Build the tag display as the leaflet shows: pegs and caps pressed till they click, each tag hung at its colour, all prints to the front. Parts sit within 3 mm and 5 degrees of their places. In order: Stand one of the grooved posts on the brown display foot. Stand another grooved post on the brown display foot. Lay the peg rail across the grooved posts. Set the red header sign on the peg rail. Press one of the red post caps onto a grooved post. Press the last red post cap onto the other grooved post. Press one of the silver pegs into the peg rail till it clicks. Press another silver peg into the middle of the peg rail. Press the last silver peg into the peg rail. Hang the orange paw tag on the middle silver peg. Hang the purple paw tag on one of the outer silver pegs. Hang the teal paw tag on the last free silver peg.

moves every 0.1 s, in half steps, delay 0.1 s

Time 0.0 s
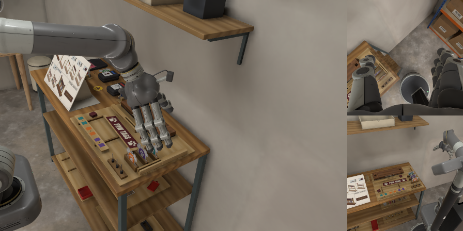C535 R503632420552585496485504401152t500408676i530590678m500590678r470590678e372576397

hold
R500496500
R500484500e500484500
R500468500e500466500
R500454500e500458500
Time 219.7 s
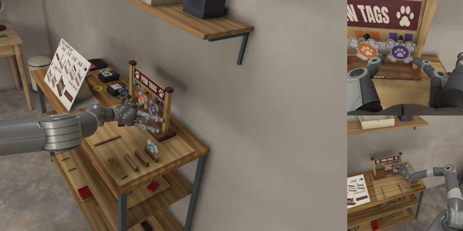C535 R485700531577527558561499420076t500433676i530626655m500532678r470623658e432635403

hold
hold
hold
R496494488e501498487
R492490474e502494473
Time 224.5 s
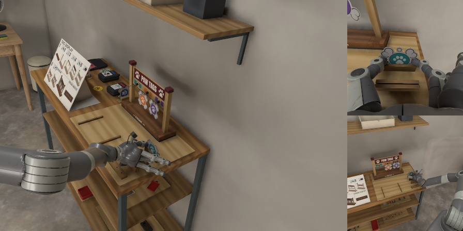C535 R496724489576536554558499419064t500440676i530626655m500527678r470624658e431641372

R497464501
R495452504
R493444508
R482444522
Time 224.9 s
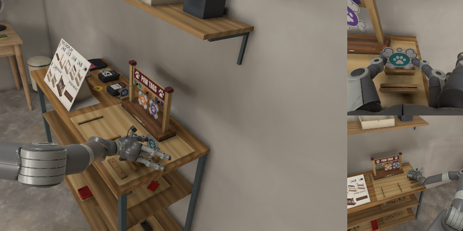C535 R495714490576536554558499419064t500440676i530626655m500527678r470624658e430633372

R472448542
R458460566
R449470584
R444478592e506500579
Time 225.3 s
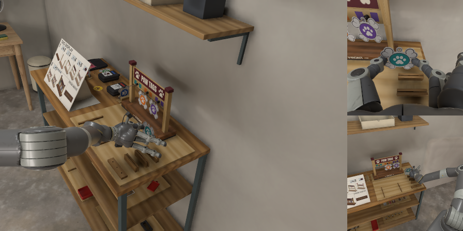C535 R486705503576536555559499419064t500440676i530626655m500527678r470624658e430626383

R445484595e505510580
R446488598e502516585
R444492600e498516588
R446492601e494518592
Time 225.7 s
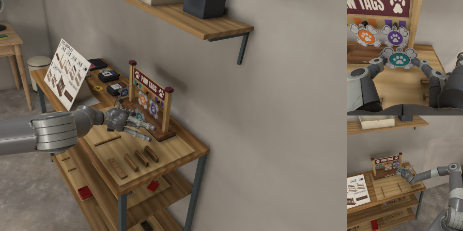C535 R474702525576536554558499419064t500440676i530626655m500527678r470624658e431629401

R447494599501498498500
R448496602
R451494604
R454494603501500498500e473526591
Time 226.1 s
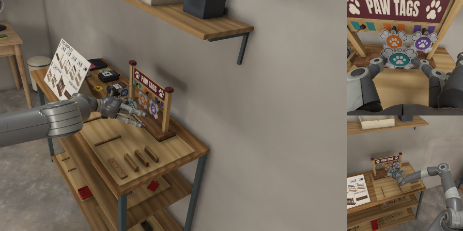C535 R464700547576535555559499419064t500440676i530626655m500527678r470624658e427633422

R458496601501498498500e470528585
R469498591501498498500e468526576
R479498578
R489498557501498498500
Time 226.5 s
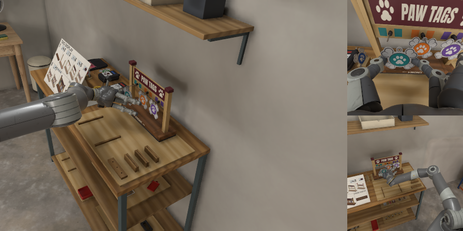C535 R456700568576534555559499420064t500440676i530626655m500527678r470624658e420639440

R497498536
R501500514
R501500503503500499500
hold
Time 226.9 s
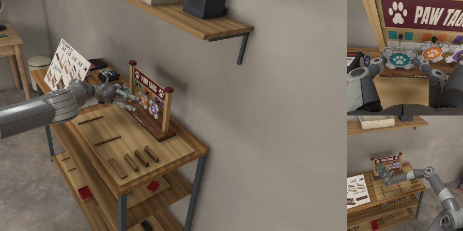C535 R456700573576533556560499420064t500440676i530626655m500527678r470624658e418640443

hold
R503498502
R509500505
R511500509501500498500
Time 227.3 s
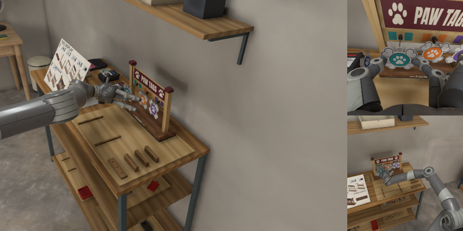C535 R457700573576533556560499420064t500440676i530626655m500527678r470624658e418640444

R510502511
R510500511501498498500
R514498508
R514500508
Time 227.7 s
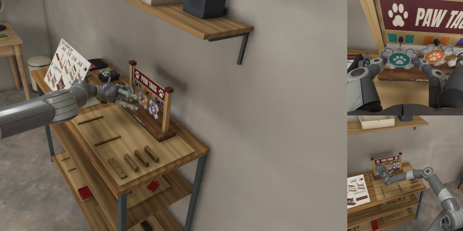C535 R459700576576531557560499420064t500440676i530626655m500527678r470624658e417641445

R513500510
R511500509
R511500509
R509500508
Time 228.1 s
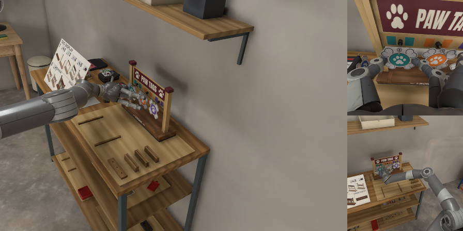C535 R462700578576531557560499420064t500440676i530626655m500527678r470624658e416641447

R506500506
hold
hold
hold
Rt500499500m500504500
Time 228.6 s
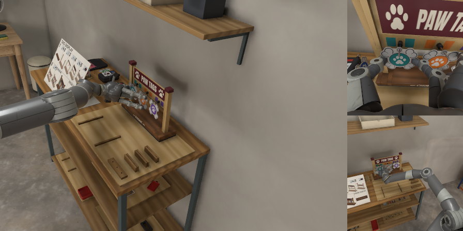C535 R463700578576531557560499420064t500440676i530626655m500527678r470624658e415642447

Rt500498501m500506500
Rm500506500
Rm500503500
Rt500501500m500499500
hold
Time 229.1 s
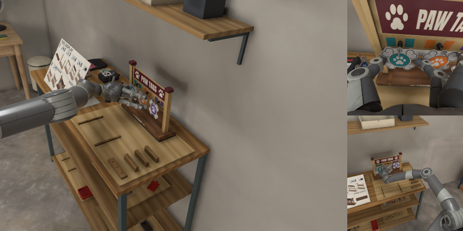C535 R463700578576531557560499420072t500438676i530626655m500533678r470624658e415642447

Rm500498500
hold
hold
Rt500494500m500501500
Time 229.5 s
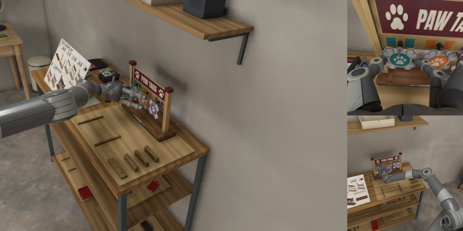C535 R463700578576531557560499420069t500439676i530626655m500531678r470624658e415642447

hold
hold
Rm500501500
hold
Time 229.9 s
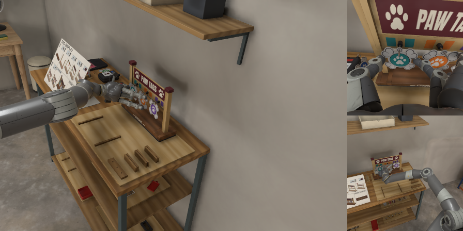C535 R463700578576531557560499420076t500433676i530626655m500532678r470624658e415642447

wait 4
R497502498
R491502495
R480500486
R467494473
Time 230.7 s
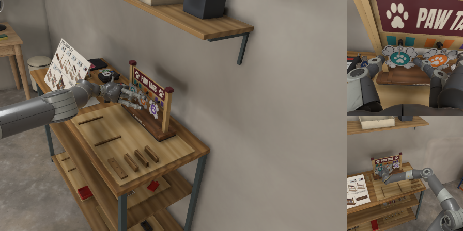C535 R461700577576531557560499420076t500433676i530626655m500532678r470624658e416641446

R455480459496502502500e517480473
R452466448494502506500
R456450441494500510500
R461438437492500514500
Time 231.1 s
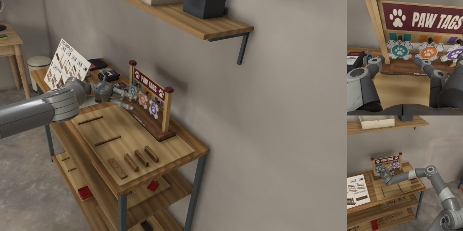C535 R451694566575536556560500420076t500433676i530626655m500532678r470624658e420633438

R463432438489500514500
R463436441488500516500e505432449
R471448452490500513500
R480462464492500509500
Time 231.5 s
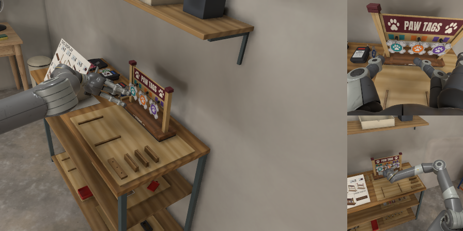C535 R443680553570547554561500421076t500433676i530626655m500532678r470624657e422619426

R490480482
hold
hold
hold
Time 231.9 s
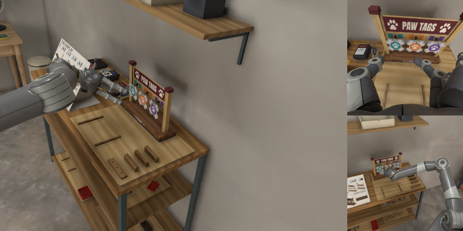C535 R441678551569550553561500420076t500433676i530626655m500532678r470624657e421615424

hold
hold
hold
hold
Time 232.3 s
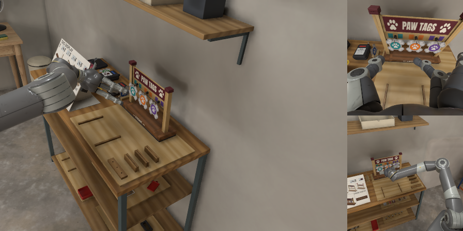C535 R441678551569550552561500420076t500433676i530626655m500532678r470624657e421615424

hold
hold
hold
hold
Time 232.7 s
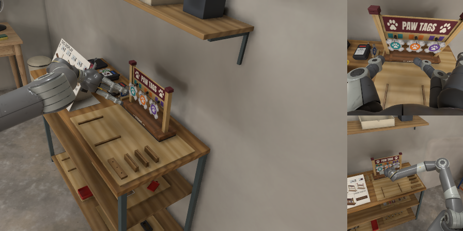C535 R441678551569550552561500420076t500433676i530626655m500532678r470624657e421615424

done
